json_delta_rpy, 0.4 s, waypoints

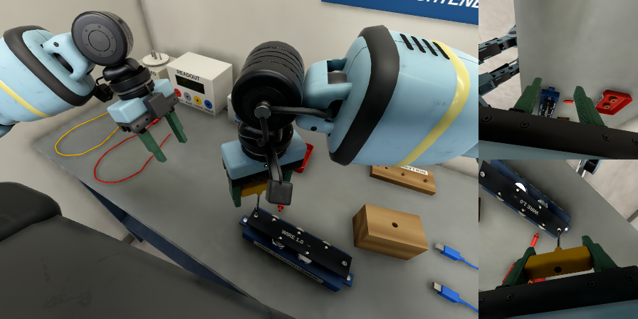R 380 67 152, 1 -2 -100, -65 76 -2, 75. L 417 273 158, -7 -33 -94, 98 -17 -1, 54. Base. Camera 174 28 484, 61 23 -76, 36 -93 0

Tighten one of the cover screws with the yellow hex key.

{"right": {"position": {"x": 0.5, "y": 1.2, "z": -2.0}, "rotation": {"roll": 0.0, "pitch": 0.0, "yaw": 42.9}, "grip": 0.58}, "left": {"position": {"x": -0.1, "y": -0.1, "z": 0.2}, "rotation": {"roll": 0.1, "pitch": 0.0, "yaw": 0.0}}, "base": {"forward": -0.1, "left": 0.0, "turn_left": 0.0}}
